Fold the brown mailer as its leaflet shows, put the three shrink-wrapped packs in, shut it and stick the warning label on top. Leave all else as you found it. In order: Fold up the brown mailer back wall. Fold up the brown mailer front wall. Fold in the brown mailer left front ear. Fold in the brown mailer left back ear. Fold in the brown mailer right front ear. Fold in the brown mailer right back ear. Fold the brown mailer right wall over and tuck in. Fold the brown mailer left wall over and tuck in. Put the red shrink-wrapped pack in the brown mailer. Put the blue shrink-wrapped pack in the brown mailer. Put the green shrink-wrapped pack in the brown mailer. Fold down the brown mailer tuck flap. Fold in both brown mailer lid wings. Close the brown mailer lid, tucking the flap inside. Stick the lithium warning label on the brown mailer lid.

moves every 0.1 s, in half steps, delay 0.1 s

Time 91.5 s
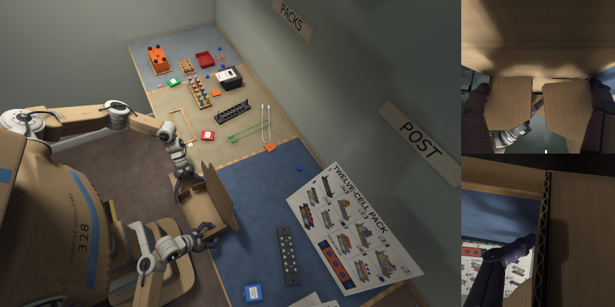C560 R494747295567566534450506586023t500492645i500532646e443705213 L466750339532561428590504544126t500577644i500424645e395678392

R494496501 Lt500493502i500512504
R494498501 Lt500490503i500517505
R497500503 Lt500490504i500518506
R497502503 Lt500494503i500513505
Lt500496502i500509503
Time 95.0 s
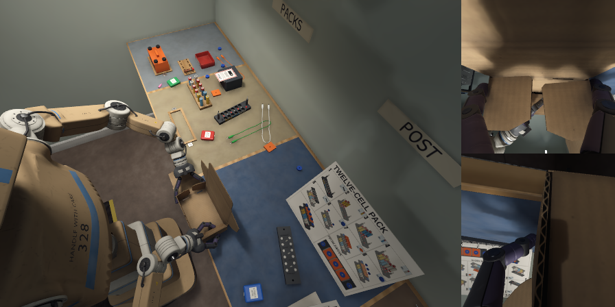C560 R494747295567566534450506586023t500492645i500532646e443705213 L466750339532561428590504544126t500577645i500424645e395678392

Lt500486505i500526507
Lt500489504i500522506
Lt500493503i500516505
R496496501 Lt500496502i500511504
R495500497 Lt500497501i500508503
R495502495 Lt500497501i500506502
R495502495 Lt500498501i500505502
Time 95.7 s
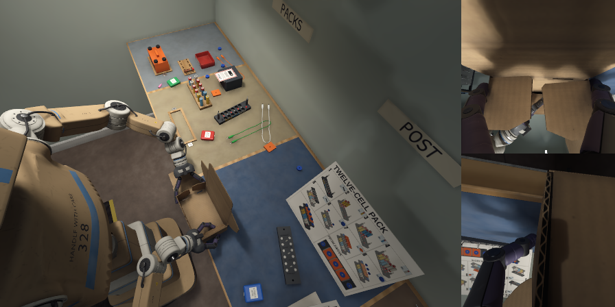C560 R494748294567566534450506586023t500492645i500532646e443705213 L466750338532561428590504543126t500577645i500424645e395678392

Rt500530481i500454477 Li500504502
Li500505502
Lt500496501i500510503
Lt500494502i500515505
R497498497 Lt500492503i500517505
Lt500487505i500524507
R497496497 Lt500485505i500527507
R496494499 Lt500488504i500523506
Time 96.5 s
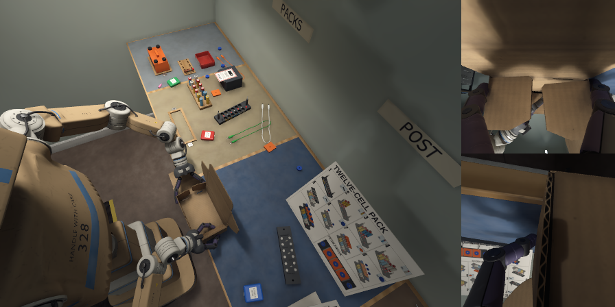C560 R494748294567566534450506586023t500492645i500532646e443705212 L466750338532561428590505543126t500576645i500425645e395678392

R498492499 Lt500492503i500516505
R498492499 Lt500496502i500512504
R498492499 Li500510504
Li500512504
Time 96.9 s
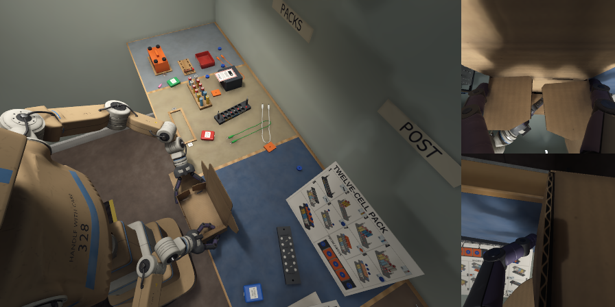C560 R494747294567566534450506586023t500493645i500532646e443705212 L466750338532561428590504543126t500577645i500424645e395678392

Lt500492503i500516505
Li500517506
Lt500490503i500519506
Lt500489503i500521506
Rt500529482i500472492 Lt500491503i500518505
Ri500478501 Lt500495502i500513504
Ri500476500 Lt500497501i500510503
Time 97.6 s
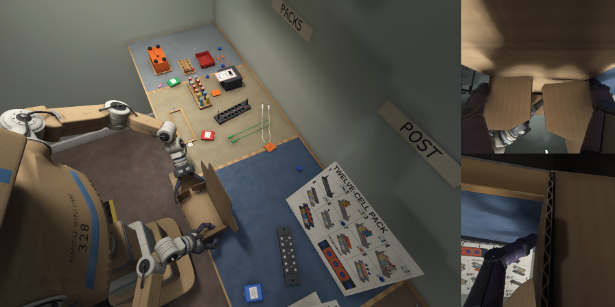C560 R494747294567566534450506586023t500494645i500534646e443705212 L466750339532561428590504543126t500576645i500424645e395678392

Rt500525483 Lt500498501i500508503
Rt500524484i500472497 Li500509504
R496498501i500473497 Li500507503
Ri500474498 Li500508503
